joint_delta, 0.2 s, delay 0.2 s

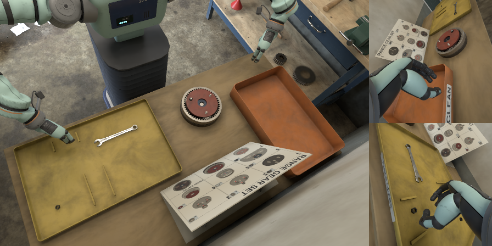R joints 58 113 -77 118 128 -28 -27, 403 -405 56, 0 0 -100, 82 58 0, 14, tips 14 21 90, 14 58 91, 5 36 62. L joints 53 112 -50 109 149 -59 -29, 430 386 168, 1 1 -100, -64 77 0, 20, tips 12 -23 104, 20 -55 106, 6 -56 105. Torso joints 227. Base. Camera 828 -257 890, -32 29 -90, 47 88 12

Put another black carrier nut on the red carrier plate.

R471463482485467545486499t500500500i500500500m500500500 L500499500500500500501500t500499500i500500500m500500500 B500500500
